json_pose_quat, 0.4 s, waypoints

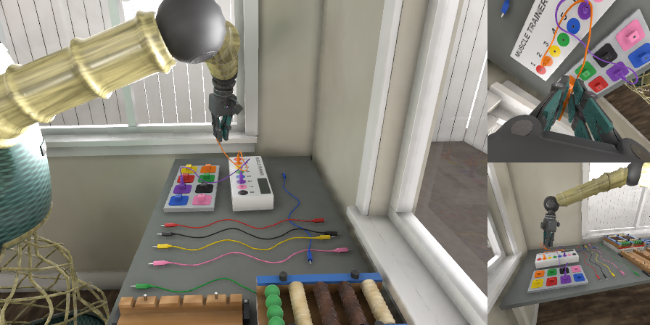R 725 91 191, -2 22 -97, -99 -12 -1, 11. Camera 391 -962 574, 34 85 -41, 93 -38 -2
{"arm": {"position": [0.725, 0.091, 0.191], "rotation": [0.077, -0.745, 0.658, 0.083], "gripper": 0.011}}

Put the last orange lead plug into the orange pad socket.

{"arm": {"position": [0.693, 0.153, 0.129], "rotation": [0.188, -0.646, 0.721, 0.169], "gripper": 0.000}}
